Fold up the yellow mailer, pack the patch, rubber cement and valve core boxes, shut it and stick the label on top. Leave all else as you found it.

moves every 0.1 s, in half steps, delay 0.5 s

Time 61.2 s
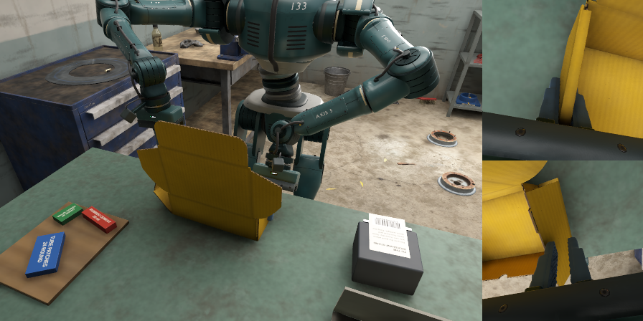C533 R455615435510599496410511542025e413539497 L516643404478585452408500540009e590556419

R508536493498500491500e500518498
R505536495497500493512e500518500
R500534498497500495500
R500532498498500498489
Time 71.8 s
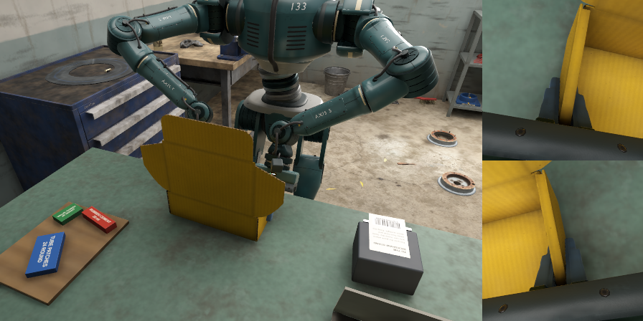C533 R460641428477585452409499542009e421552486 L515643404478585452408499540009e589556419

R502532500 L504522499
R502534500 L504524499
R502534500 L504526499
L504528499
R502532498
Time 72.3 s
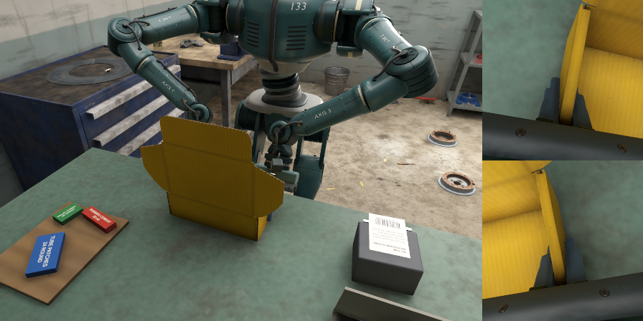C533 R460642427477584451409499541010e421554486 L515643404479585452408500540009e589556419

Re502526502
R502532498500500500510 L504530499496500501511
hold
hold
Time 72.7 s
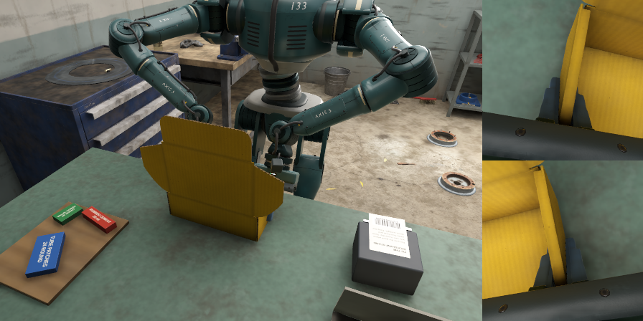C533 R460643428478585452409499542010e421554486 L515643404479585452408500540009e589556419

hold
R498528498497502505516 L507528497494500499515
R494530499498502510500 L509528496493500496500
R492530500499502516500 L511528494490500492500
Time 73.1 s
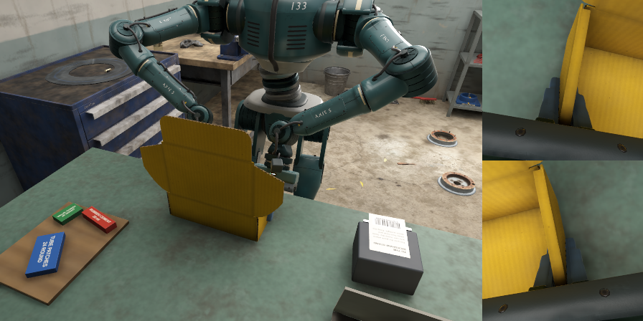C533 R460644428479586453409500541018e421555487 L515643404479585452408500540018e589556419

R489530502502502521500 L514530493487500485500
R487532501505502524500 L516530493486500481500
R492532500502502519500 L511530494488500487500
R494532499 L507532495
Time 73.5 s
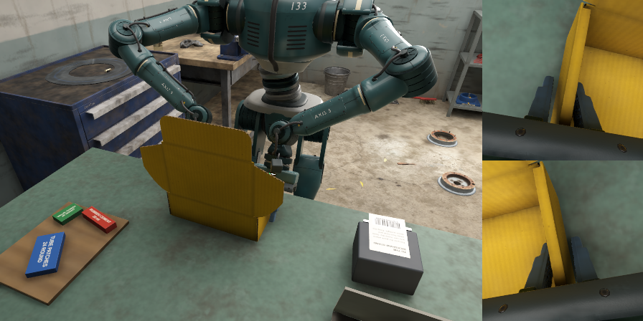C533 R460644428479586454409500541033e421555487 L515643404480586453408500540034e588556419

hold
hold
hold
R497494497 L507490497e502488498
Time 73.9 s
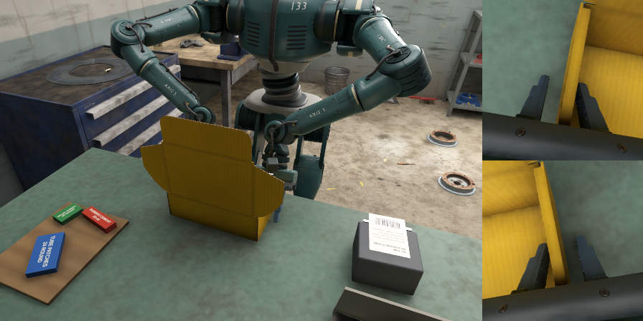C533 R459644429470586458409488540036e424554483 L517643403489585449409512540035e584556419

R497452497 L507446497e513462497
R495406495 L501398494e521436496
R496384507497498503500e492462507 L505378503496504499500e533422501
R488390528508488502500e468422542 L530388514505514495500e560420507
R479400551517478497500e460410565 L556402526516522491500e584422518
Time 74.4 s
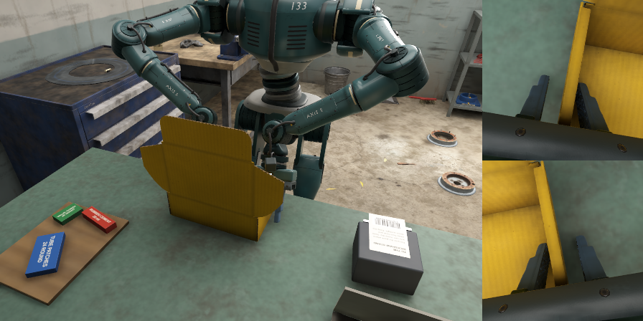C533 R459644429470586458409488540036e424554484 L517643403489585449409513540035e585555419

R475408568524470495500e450420590 L576412537521528486500
R475414581528464494500 L583414542524532485500
R472418584530462492500 L587418545526534485500
R474418584530462492500 L587420543526534485500
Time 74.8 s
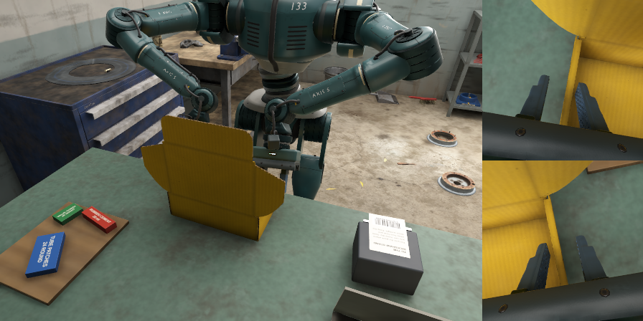C533 R458625430468585458409486539036e419541489 L519623404489584448410514542035e593540419

R473416586530462492500 L589418543526534485500
R473416588530462492500 L591418544526534483500
R473416588532462493500 L588418545526534483500
R472418584530462494500 L587418543526534483500
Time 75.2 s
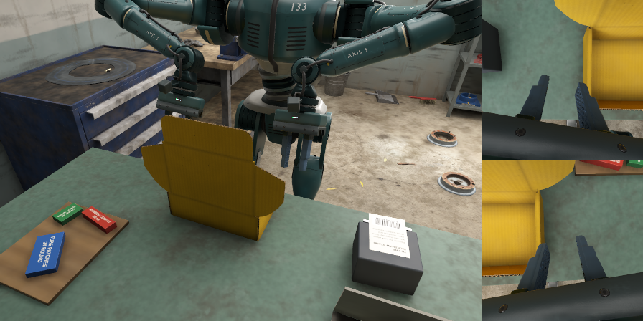C533 R453605444481592467402485515036e409528510 L535604411488592463423515562035e615527427

R476428575526466493500 L578428537523530487500
R481444559522474494500 L561444529519524490500
R489468532515486497500e503490515 L533470517512514492500
Re501492504 L511490506
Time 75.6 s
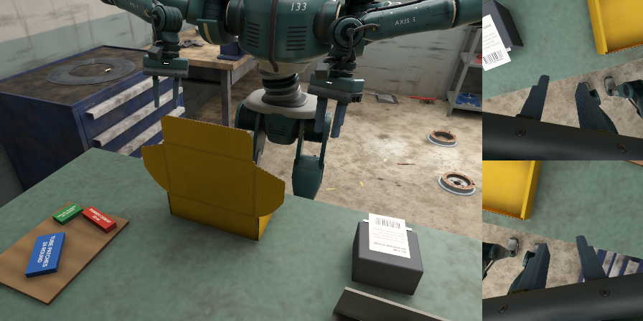C533 R448587463494598483402491484036e405526531 L554586420492598482442510581035e635525440

R500500502
L500500500
hold
B500497505
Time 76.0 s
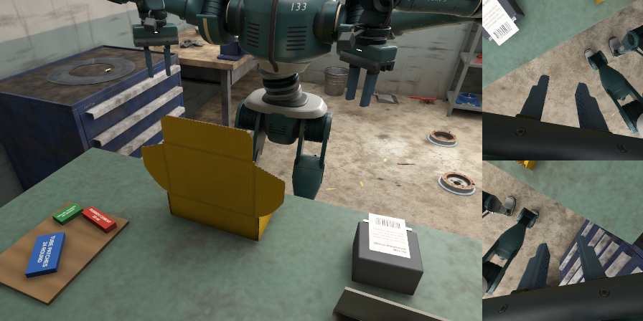C533 R444573477500600498407500462036e404526540 L569573428499600497459502591035e642527447

B500491513
B501485523
B501480532
B502475540
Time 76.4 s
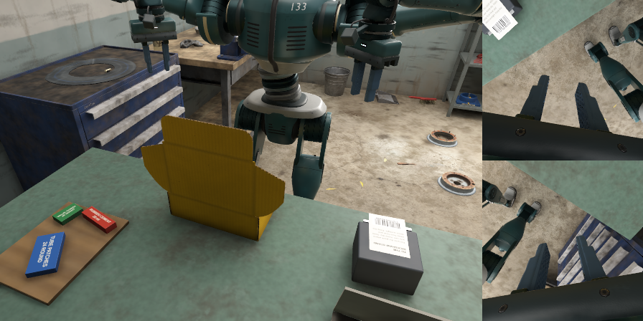C533 R444573477501600500408501462036e404526540 L570572428500600499460501592035e642527447

B502470547
B502467553
B502465556
B503464557
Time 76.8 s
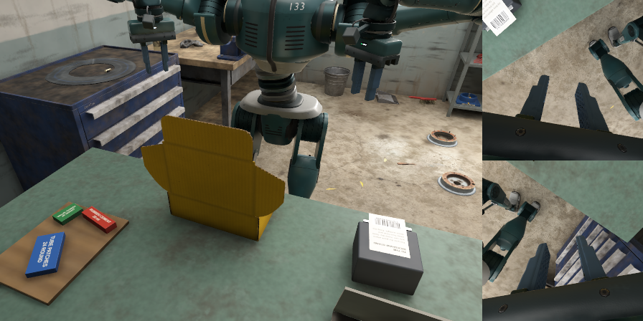C533 R442573474501600500410501457036e399526533 L570572431500600499455501590035e641527455

B503464557
B503465557
B502467553
B502470548
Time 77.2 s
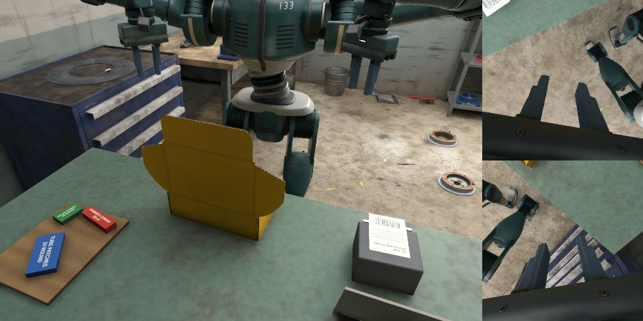C533 R438573465501600500417501445036e386526516 L571572440500600499443501582035e638527476

B502474541
B501479534
B501485526
B500490517
